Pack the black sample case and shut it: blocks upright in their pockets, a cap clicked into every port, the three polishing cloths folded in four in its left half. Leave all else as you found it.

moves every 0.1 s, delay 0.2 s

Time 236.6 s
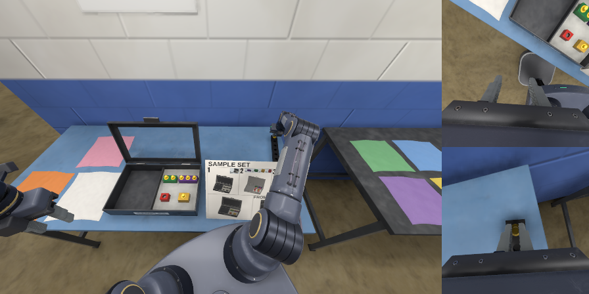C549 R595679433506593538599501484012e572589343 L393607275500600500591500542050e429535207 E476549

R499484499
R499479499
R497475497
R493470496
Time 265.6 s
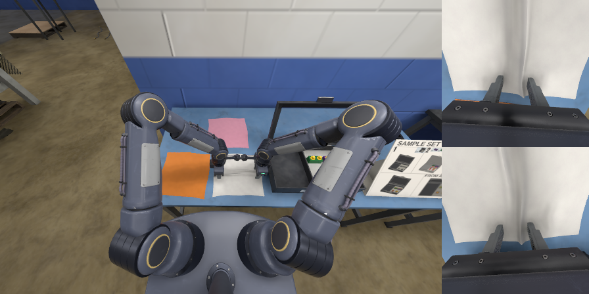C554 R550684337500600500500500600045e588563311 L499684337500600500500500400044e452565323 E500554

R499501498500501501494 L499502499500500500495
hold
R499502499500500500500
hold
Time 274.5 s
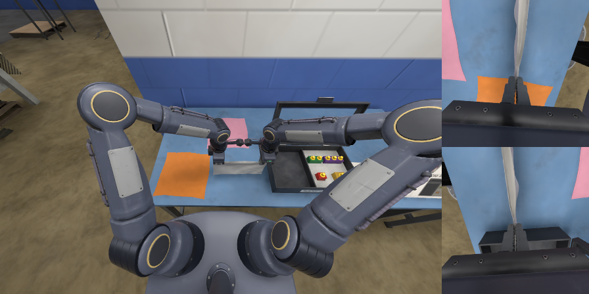C554 R550656338500600500500500600003e590548292 L499656338500600500500500400003e442551311 E500554

R499500522 L499501522
R499500525 L499501525
R499501526 L499501526
R499501527 L499500526
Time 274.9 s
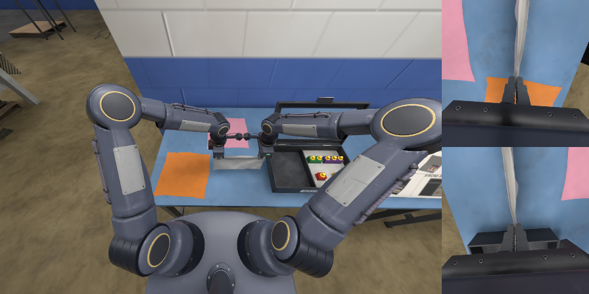C554 R549656348500600500500500600003e590552298 L499656348500600500500500400003e442555314 E500554

R499500526 L499500526
R499500526e499515518 L499501526
R499501524 L499501525
R500502520501501500500 L499502520501501500500
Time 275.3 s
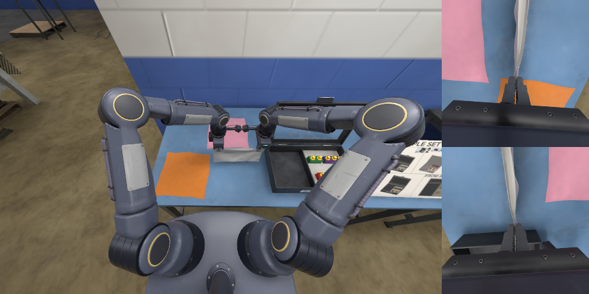C554 R549657360500600500500500600003e589558305 L499657360500600500500500400003e444560319 E500554

R499503513 L499503513
R499504506502500500500 L499504506502500500500
R499505498503500500500 L499505498
R499506492503500500500 L500506492503500499500e496500500
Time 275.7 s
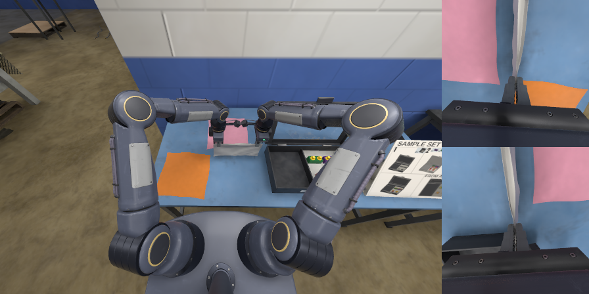C554 R549658366500600501501499600003e588561309 L498659366500600501499501400003e445563321 E500554

R500506489503500500500 L500506490503500499500
R500507489503500500500 L499507489503500500500
R500507489503500500500 L499507489503500500500
R500507489503500500500 L500507489503500500500
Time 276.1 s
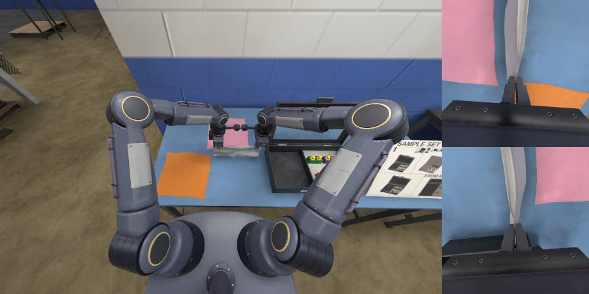C554 R549662363500600506501494600003e589559307 L498662363500600505499505400003e444562320 E500554

R500507489503500499500 L499507490504500500500
R499507489503500499500 L499507490504500500500
R499506489504500500500 L499507489504500500500
R499506490504500500500 L499506489504500500500
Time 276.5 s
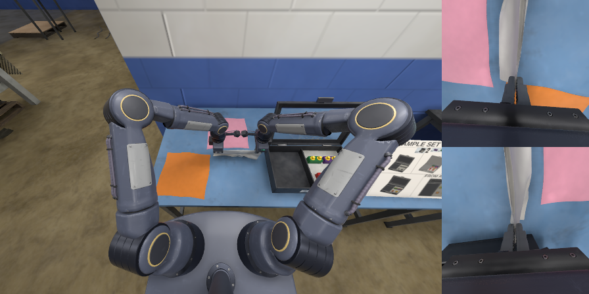C554 R549666358500599511501489599003e588557305 L498666358500599511499511401003e445560319 E500554

R500507489504500500500 L499506489504500500500
R500507489504500500500 L500507489504500500500
R500506489504500500500 L500507489504500500500
R499507489504500500500 L499507489504500500500
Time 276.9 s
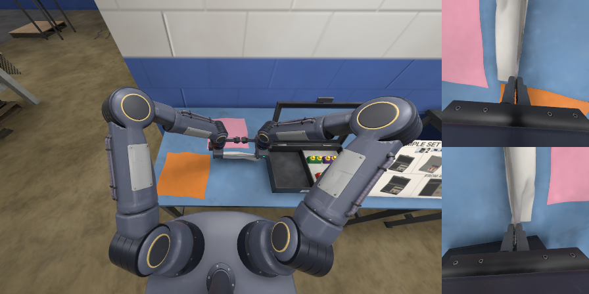C554 R549668354500599516501484599003e587555304 L498669354500599516499516401003e447558317 E500554

R499507490505500500500 L499507489505500500500
R499506490505500500500 L500507489505500500500
R500506489505500500500 L500506490505500500500
R500507489505500500500 L499506490504500500500
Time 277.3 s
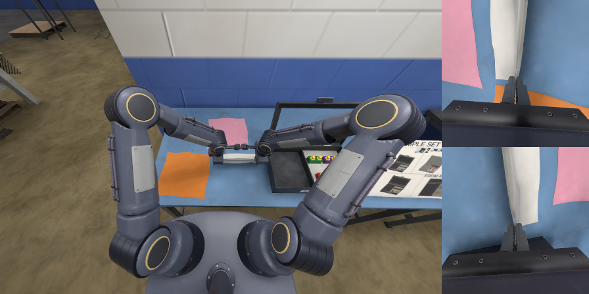C554 R549672350500597523501477597003e585553303 L498672350500597523499523403003e452555315 E500554

R500507489505500499500 L499507489505500500500
R500506489505500499500 L499507489505500500500
R500507489504500500500 L499507489505500500500
R499507489504500500500 L499507489505500500500
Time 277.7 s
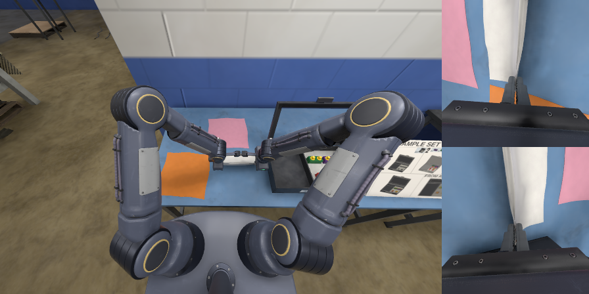C554 R549675345501595530501470595003e582552304 L498675346500596529499529404003e459553313 E500554

R500508489505500500500 L500507489505500500500
R500507490505500500500 L499507490505500500500
R500507490505500500500 L499507490505500501500
R500506490506500500500e509513507 L499507489505500500500e515504499
